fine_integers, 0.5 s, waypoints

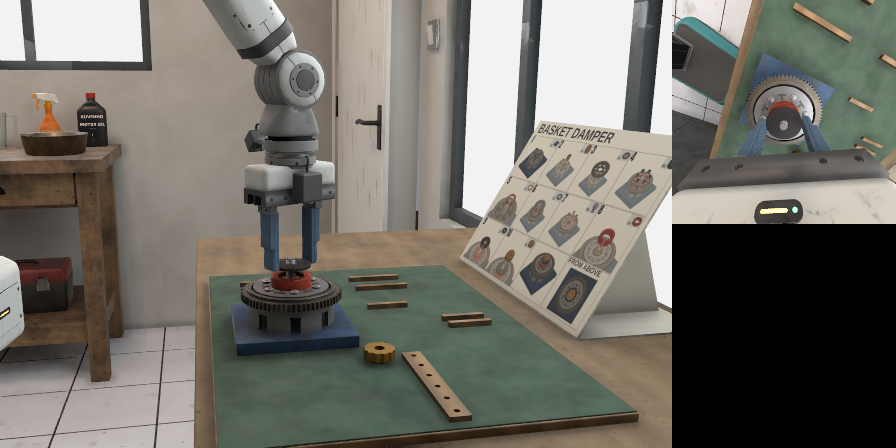R 481 255 934, 0 -1 -100, 77 64 -1, 51. Base. Camera 522 -593 1155, 2 98 -21, 100 -2 0
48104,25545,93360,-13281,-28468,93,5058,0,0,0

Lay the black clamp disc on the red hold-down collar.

48109,25552,92051,-13283,-28469,89,6058,17,3,0
